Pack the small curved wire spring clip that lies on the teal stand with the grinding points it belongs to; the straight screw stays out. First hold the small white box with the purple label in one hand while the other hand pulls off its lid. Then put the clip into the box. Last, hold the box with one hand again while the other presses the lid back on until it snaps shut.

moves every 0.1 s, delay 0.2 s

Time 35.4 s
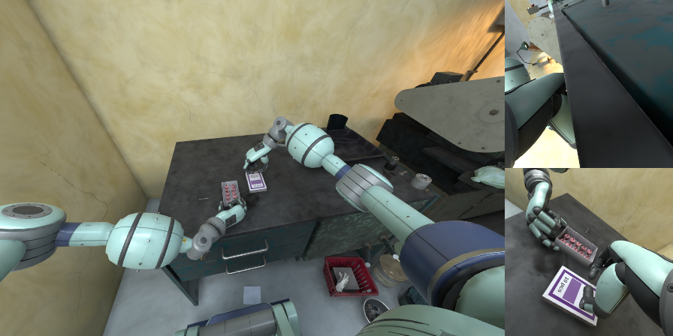C539 R503615381500600500402500480005t517532607i518561608m507543574r490540566e567572318 L480627353481526595402500481038t515490624i516418625m506455563r490457556e399567286

Rt500492509i499510511m499501511 Lt502470495
Rt501477517i499526517m498510532
Rt500464516i503537514m497537547
Rt499467508i506532504m500558538
Rt497477500m502546519
Ri504506498m502527502
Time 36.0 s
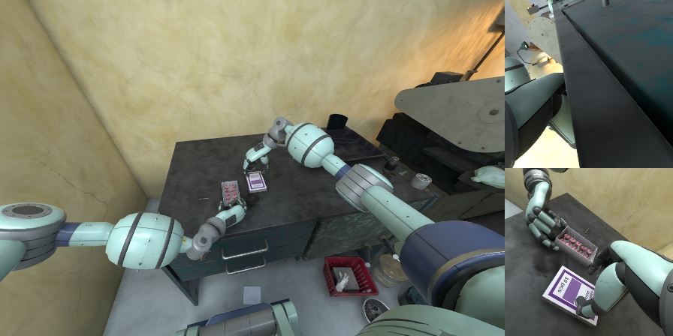C539 R503615381500600500402500480044t518511623i517587626m505553607r490540566e567572318 L480627353481526595402500481038t515490624i515418625m506455563r490457556e399567286

Rm501512499
hold
hold
R501507498t500501500i501500500m500496500
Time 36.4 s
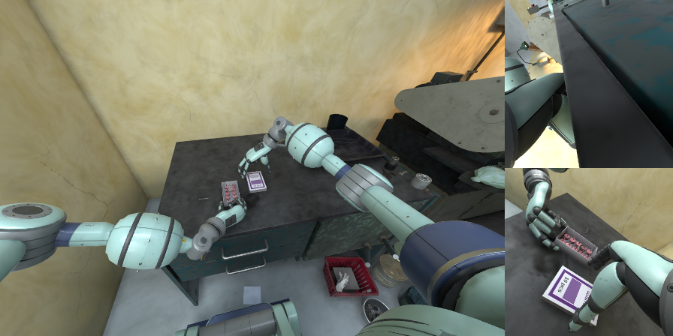C539 R503615381500600500402500480096t515489623i523602626m506602625r490540566e567572318 L480627353481526595402500481038t515490624i515418625m506455563r490457556e399567286

R501515499t500504501i500497500m500494500
R500519499501501499500t500506501i500498500
R500517498t500507501i500500499m500495500
R500513497i500503498
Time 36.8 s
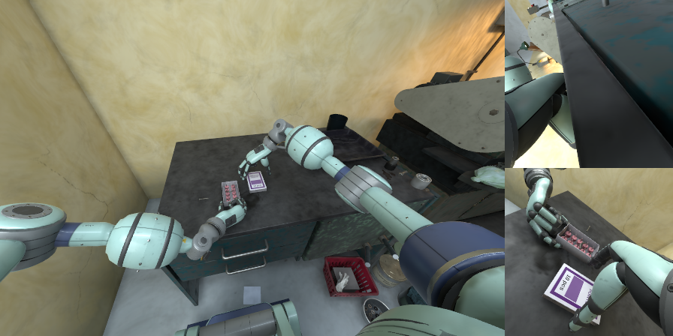C539 R504618381500600499402500480096t515490624i524599626m506602625r490540566e566573317 L480627353481526595402500481038t515490624i515418625m506455563r490457556e399567286

R500509498i500504498
R500504498t500502500i500507498m500498500
Rt500509501i500503499m500495500r500500499
Rt499500500i501505498m500499500r500500501
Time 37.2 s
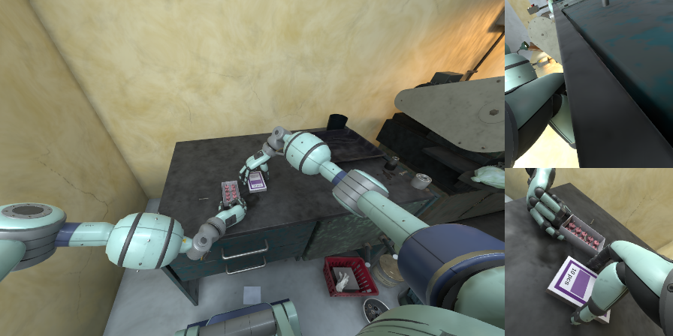C539 R503625381501600500402501481084t515497625i523595627m506597625r490540566e565576316 L480627353481526595402500481038t515490624i515418625m506455563r490457556e399567286

Ri501502498
Rt500497499i501502498m500501500r500500501
Rt500503499i500498498m500496500
Rt500508500i500496498m500492500
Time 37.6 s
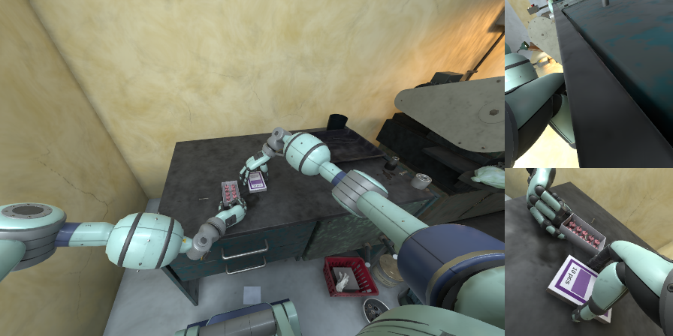C539 R503625381501600500402501481081t515499625i523596627m506595625r490540566e565576316 L480627353481526595402500481038t515490624i515418625m506455563r490457556e399567286

Rt500510500i500493499m500490500
Rt500511500i500492500m500489500
Rt500502500i500490500m500497500
Rt500498500i500489500m500501500
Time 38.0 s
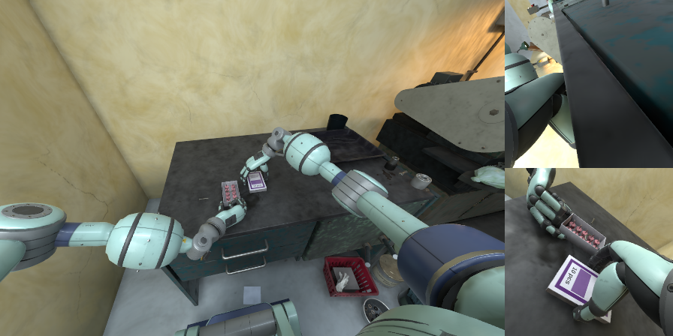C539 R503625381501600500402501481070t515505624i524592625m506588625r490540567e565576316 L480627353481526595402500481038t515490624i515418625m506455563r490457556e399567286

Rt500509500i500498500m500497499r500500499
Rt501524499i499495500m500491499r500500497
Rt503537495i499490500m500485498
R501497498i499485499m500484497r500500497
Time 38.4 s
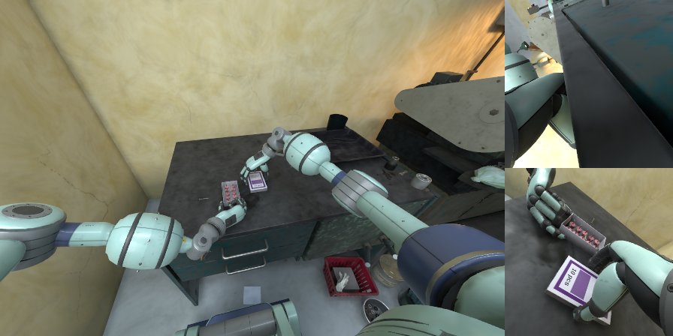C539 R503625381501600500402501481068t515503624i524585625m506587625r490540566e565576316 L480627353481526595402500481038t515490624i515418625m506455563r490457556e399567286

R501491498t502533494i499483499m500482497r500500497
R499483497r500500497
R491475492r500500497
R482472485500499501500r500500497
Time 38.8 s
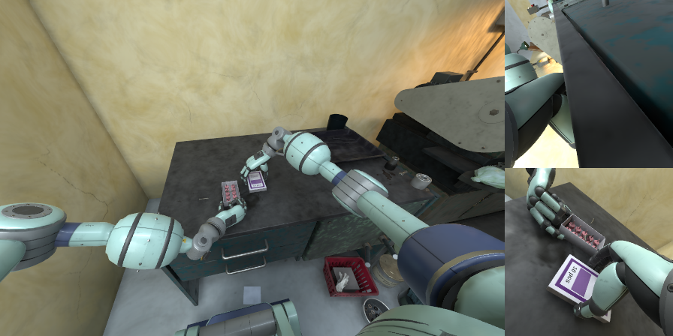C539 R503624381501600500402501481064t516508625i524587625m506587625r490540563e565575316 L480627353481526595402500481038t515490624i515418625m506455563r490457556e399567286

R470482476e487497504
R461495470r500501497
R460501469
R464501472
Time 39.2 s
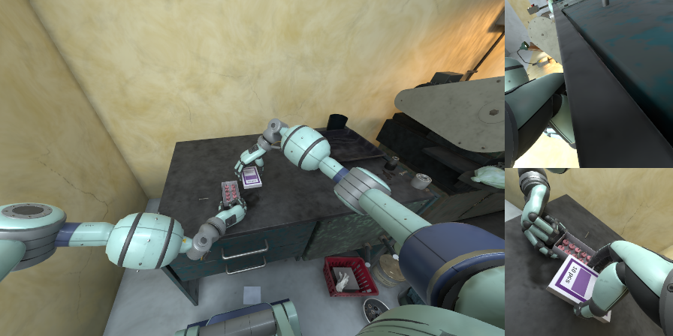C539 R498615378500600500402500481064t515508624i524587625m506587625r490540559e566574317 L480627353481526595402500481038t515490624i515418625m506455563r490457556e399567286

R473501479500500500500r500501499
R482500485
R492500492
Rr500502499
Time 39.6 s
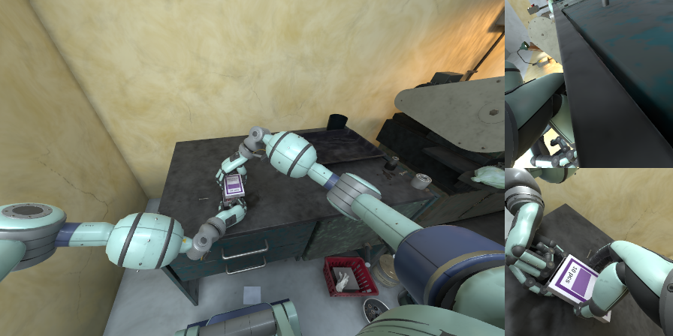C539 R480615365500600500402500481064t515508624i524587625m506587625r490541557e561578316 L480627353481526595402500481038t515490624i515418625m506455563r490457556e399567286

hold
hold
R501500498
R501501498500500501500
R501502498499500502500
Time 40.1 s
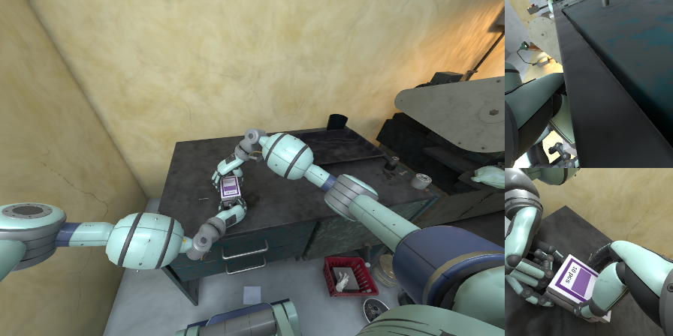C539 R478615364500600500402500481064t515508624i524587625m506587625r490544555e560579315 L480627353481526595402500481038t515490624i515418625m506455563r490457556e399567286

R501503499
R500503499500500502500
R500503499500500502500
R501503498
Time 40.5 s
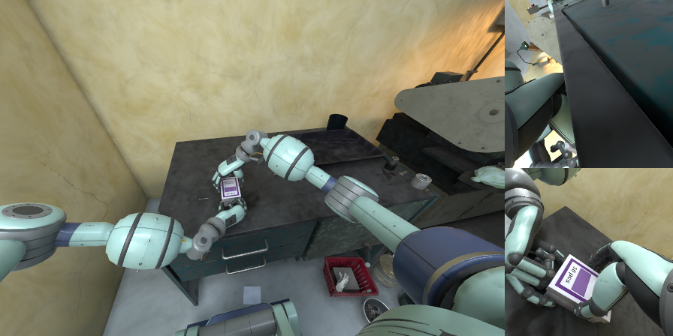C539 R478617364498600499402498480064t515508624i524587625m506587625r490544555e561580315 L480627353481526595402500481038t515490624i515418625m506455563r490457556e399567286

R501504498
R501506498
R501508498
R501509498
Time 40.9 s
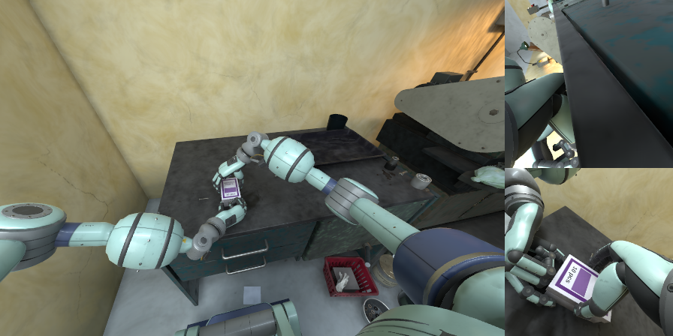C539 R478618364496600499402496480064t515508624i524587625m506587625r490544555e561581314 L480627353481526595402500481038t515490624i515418625m506455563r490457556e399567286

R501511498
R501499499
hold
hold
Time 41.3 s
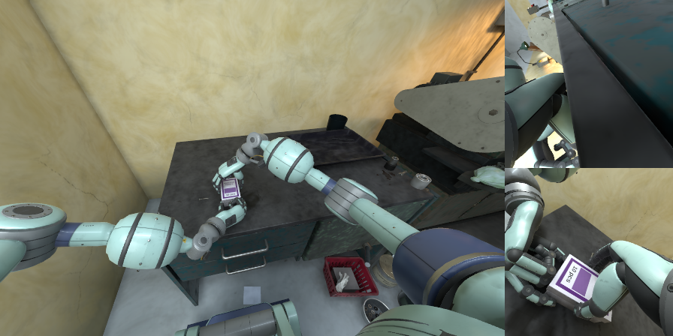C539 R478619364497600500402497480064t515508624i524587625m506587625r490544555e561581315 L480627354481526595402500481038t515490624i516418625m506455563r490457556e399567286

hold
hold
hold
R501498498500500501500
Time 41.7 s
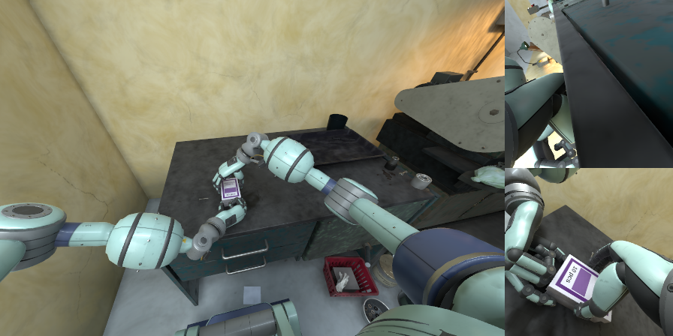C539 R478618364497600499402497480064t515508624i524587625m506587625r490544555e561581314 L480627353481526595402500481038t515490624i515418625m506455563r490457556e399567286

R501497498
R501497498501500500500 L500499499
R500497498
R500498498501500500500
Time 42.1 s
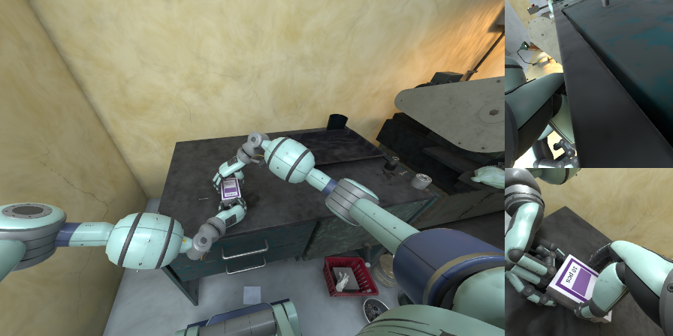C539 R478618363496600499402496480064t515508624i524587625m506587625r490544555e561581314 L480627353481526595402500481038t515490624i515418625m506455563r490457556e399567286

hold
hold
hold
R501499499
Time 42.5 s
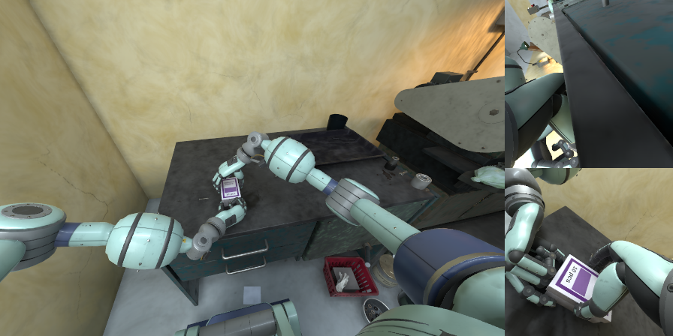C539 R478618363496600500402496480064t515508624i524587625m506587625r490544555e562581314 L480627353481526595402500481038t515490624i515418625m506455563r490457556e399567286

hold
R501501499
R501503499
R500504499
R500504499
R500504498
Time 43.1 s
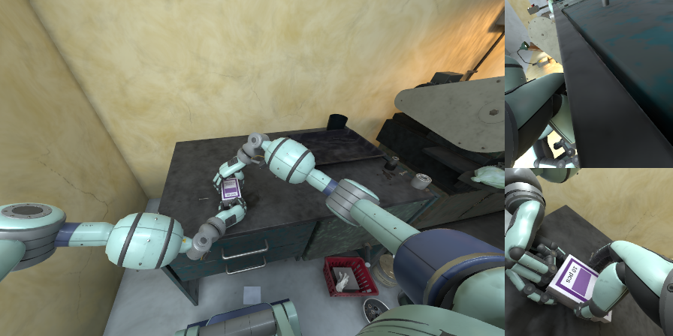C539 R479619364496600500402496480064t515508624i524587625m506587625r490544555e562581314 L480627353481526595402500481038t515490624i515418625m506455563r490457556e399567286

R500504498
R500504498 Lt504470495
R500505499
R500505499
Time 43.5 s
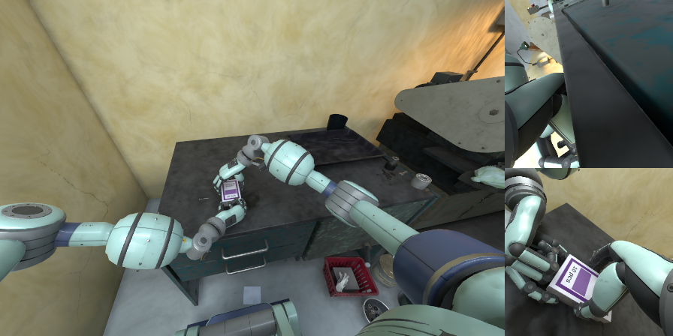C539 R478621364496600500402496480064t515508624i524587625m506587625r490544555e561582314 L480627353481526595402500481038t515490624i515418625m506455563r490457556e399567286

R501506498
R501508498500500499500
R501510498
R501510498
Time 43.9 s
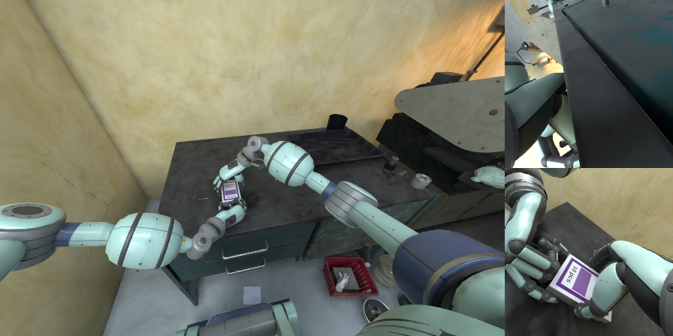C539 R478622364496600501402496480064t515508624i524587625m506587625r490544555e561583314 L480627354481526595402500481038t515490624i516418626m506455563r490457556e399567286

R501499499500500500500
hold
hold
L500499499
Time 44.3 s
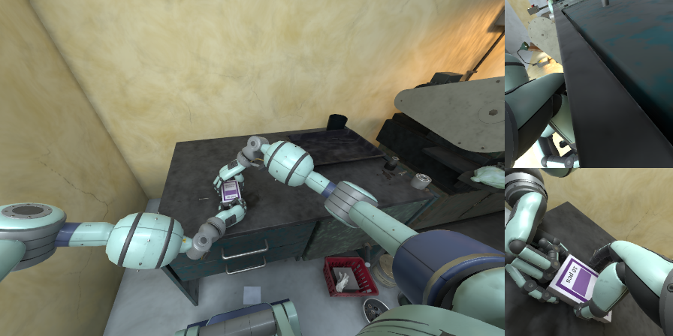C539 R478622364496600501402497480064t515508624i524587625m506587625r490544555e561582314 L480627354481526595402500481038t515490624i516418626m506455563r490457556e399567286

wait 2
R501500498t501520499i499490500m500489499 L500498499t502482499i501518498
Rt500503500i500498500m500498500 L500497499t500497500i500503500
Rt500499500i500501500m500501500 Lt500501500i500499500
hold
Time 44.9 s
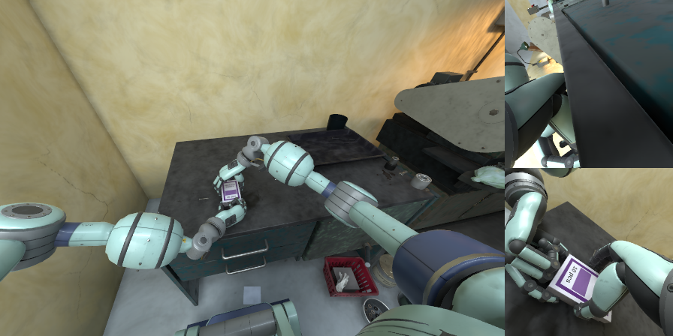C539 R478622364496600501402496480064t515508624i524587625m506587625r490544555e561582313 L480627353481526595402500481039t515490624i516418626m506455563r490457556e399567286

Rt501500500i500501500m500501500 L500497499i500501500
Rt500499500i500501500 Lt500501500i500501500
Rt500496500i500504500m500504500 Lt499504500i500497500
Rt500492500i500508500m500508500r500498504 L500499499t499508500i499492500m500501505r500501504
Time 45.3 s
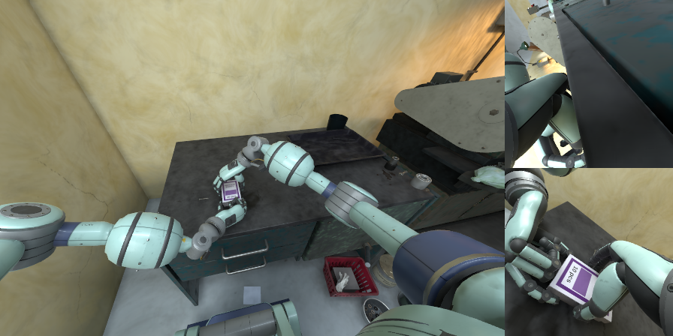C539 R478622364496600501402496480068t515505624i524589625m506589625r490544555e561583313 L480627353481527595402500481042t516492624i516415626m506455563r490457556e399567286

Rt500491500i500510500m500511500r500497506 Lt499510500i499488500m500500506r500501505
Rt500493500i500508500r500498507 Lt500509500i500489500m500500506r500501505
Ri500503500m500503500r500499506 Lt500504500i500495500m500500506r500501506
R500498498i499499500m500499500r500499505 L501499498m500501505r500501505
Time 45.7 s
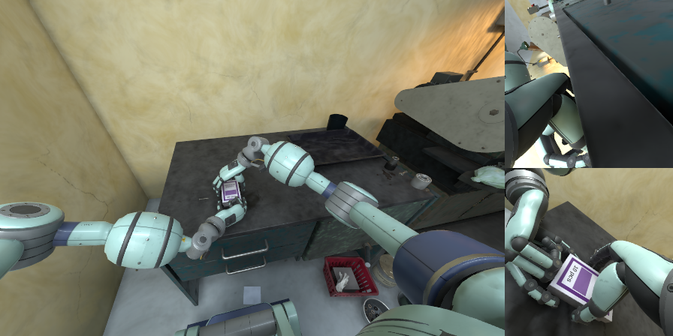C539 R479622364496600501402496480083t515498624i524597625m506596625r490542559e561583313 L480627353481526595402500481053t515500624i515407626m506456567r490458559e398567286

R500492498 L502498492m500501504r500501504
R501484499 L503496483i500501500m500500502
R503473500i500499500 L502494472
R505465499 L501491463e493500495
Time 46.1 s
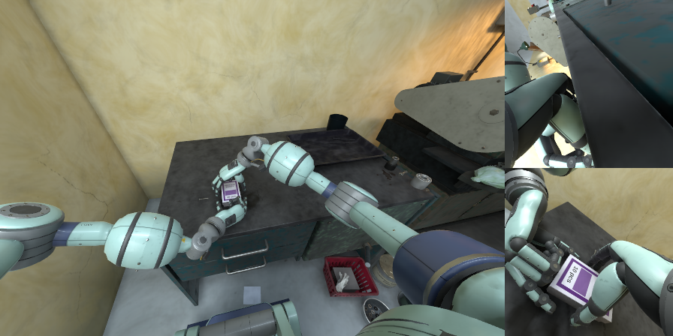C539 R478621363496600501402496480089t515495624i523599625m506599625r490540566e561582313 L480626352481526595402500481059t515504624i515402626m506457573r490460565e398567285

R509458500 L498489460e491499494
R514455501 L495488462e489500492
R516457502 L496491469e490501492
R515463501 L497494479e494500495
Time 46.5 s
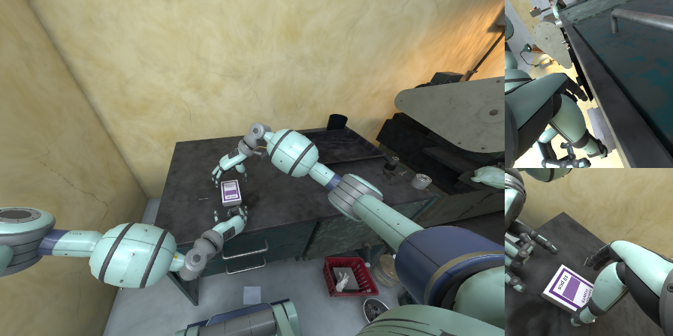C539 R481608364496600501402496480088t515495624i523598625m506599625r490540566e563577316 L480623339481526595402500481059t515504624i515403626m506456574r490460566e395567283

R512473501 L499497489
R508482500
R505490500 L500499499
hold
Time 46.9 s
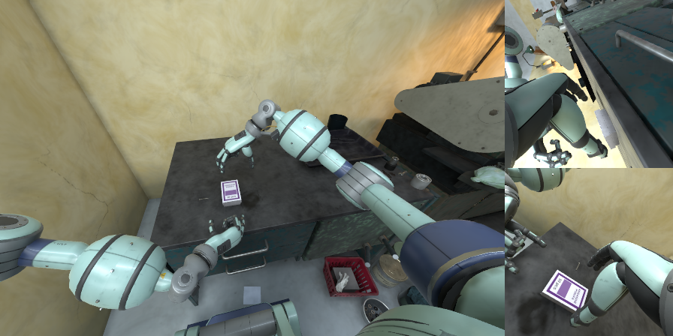C539 R487592365496600501402496480088t515495624i523598625m506599625r490540566e567571318 L479620329481527595402500481059t515504624i515403626m506456574r490460566e392568280

R500499498
hold
hold
hold
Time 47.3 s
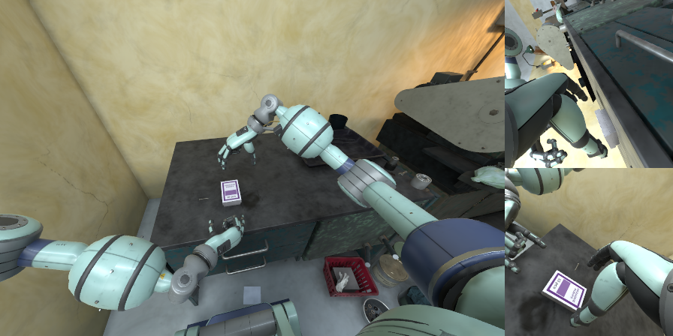C539 R488590365496600501402496480088t515495624i523598625m506599625r490540566e568569319 L479620329481526595402500481059t515504624i515403626m506456574r490460566e391568280

hold
hold
hold
hold
